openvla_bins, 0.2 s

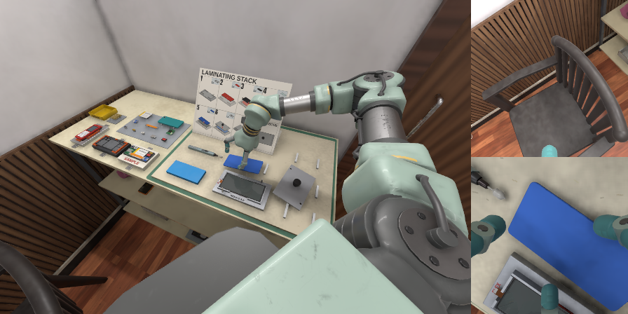R 12 -5 712, -26 57 78, 89 46 -4, 85, tips 0 -50 147, 43 25 147, -44 26 146. L -589 221 124, -60 -1 80, 57 -70 43, 142, tips 0 82 147, 71 -41 147, -71 -41 147. Base. Head -33 47. Camera 578, 0 -68 -73

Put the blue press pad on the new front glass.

128 133 134 128 128 128 152 128 128 128 128 128 128 128 128 128 128 128 128 128 128 128 255 128 128 128 128 128 128 128 128 128 128 128 128 128 128
